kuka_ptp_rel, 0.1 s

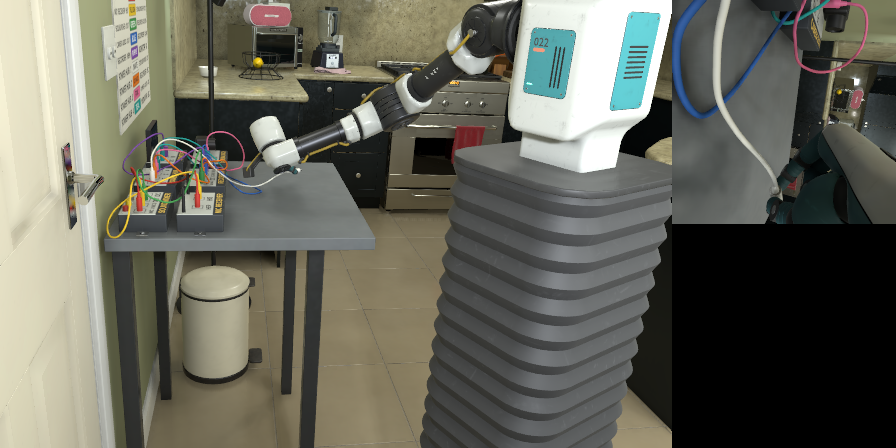R joints -8 55 65 5 -96 55, 127 -736 900, -79 -5 -62, 7 -100 0, 1, tips 15 36 124, 16 58 126, 7 44 66, -10 42 58, -22 41 53. Torso joints 415. Base. Camera 960 655 1338, -55 -76 -34, -82 56 6

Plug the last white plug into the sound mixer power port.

PTP_REL {A1 0.53, A2 1.98, A3 1.40, A4 2.02, A5 -1.48, A6 -0.74}
GRIP(0.0)
